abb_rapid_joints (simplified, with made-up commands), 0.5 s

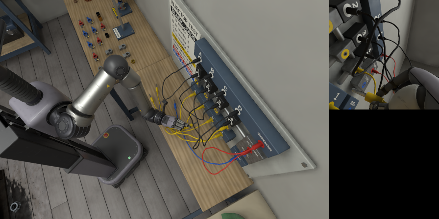R joints 116 0 -25 121 66 85 28, 388 -474 1002, 36 -86 -36, -13 -43 90, 3, tips 13 28 104, 14 49 105, 6 38 53, -8 36 47. Torso joints 776. Base. Camera 174 -617 1819, 24 31 -92, 66 -75 -8
MoveAbsJ [115.7,-0.1,-25.2,120.9,66.4,85.2,27.7], v10, fine, tool0;
g_MoveTo 2.7;
Set_thumb [13.5,28.0,104.5];
Set_index [14.4,48.9,105.3];
Set_middle [5.9,37.9,52.8];
Set_ring [-8.5,36.1,47.1];
Set_torso [776.2];
Set_base [0.0,0.0,0.0];

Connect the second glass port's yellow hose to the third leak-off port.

MoveAbsJ [119.9,-1.3,-30.4,111.7,66.2,81.7,13.8], v200, fine, tool0;
g_MoveTo 0.0;
Set_thumb [13.6,37.5,102.3];
Set_index [14.8,40.1,102.5];
Set_middle [5.8,37.8,53.1];
Set_ring [-8.5,36.1,47.0];
Set_base [0.1,0.0,0.0];
